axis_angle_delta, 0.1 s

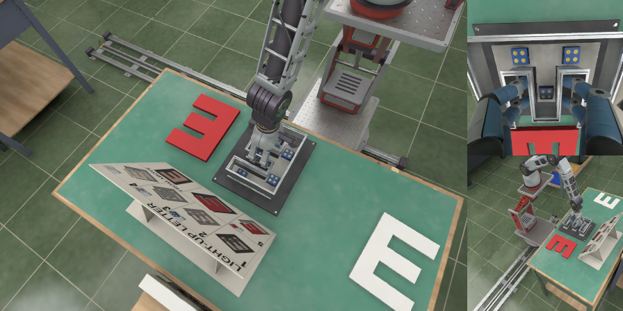R 648 -88 71, -1 0 -100, 100 0 -1, 45, tips 18 -30 146, 18 31 146, -18 31 146, -18 -30 146. Base. Camera 995 70 801, -35 -29 -89, -52 85 -7

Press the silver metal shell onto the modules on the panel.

position: 0.2 -0.4 -0.1; rotation: -0.49 -0.72 0.49 0.3; gripper: 3.0; thumb: 0.0 2.4 -0.8; index: 0.0 -3.6 -1.4; middle: 0.0 -3.6 -1.4; ring: 0.0 3.5 -1.4
base: 0.0 0.0 0.0
